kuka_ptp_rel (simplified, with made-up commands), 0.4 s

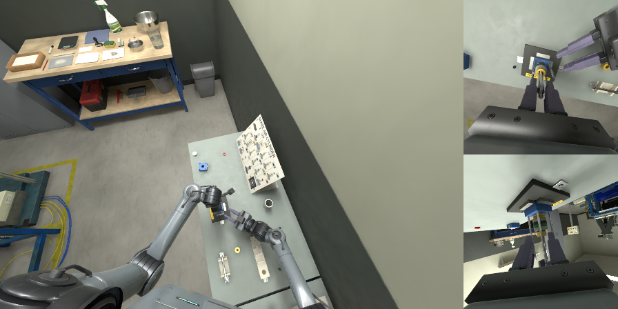R joints -5 9 -30 63 -43 5 -20, 296 54 109, 23 88 -42, -97 26 0, 30. L joints -7 2 -11 97 -73 -89 -153, 316 123 180, 0 0 -100, -85 -53 0, 19. Torso joints 740. Base. Head 15 64. Camera 220 16 1032, 42 11 -90, 26 -97 0

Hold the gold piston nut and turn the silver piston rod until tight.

R: PTP_REL {A1 0.29, A2 -0.41, A3 -0.20, A4 -0.49, A5 0.23, A6 -0.04, A7 -0.12}
L: PTP_REL {A1 0.02, A2 -0.01, A3 0.05, A4 0.00, A5 -0.04, A6 -0.02, A7 -0.01}
L: GRIP(0.0)
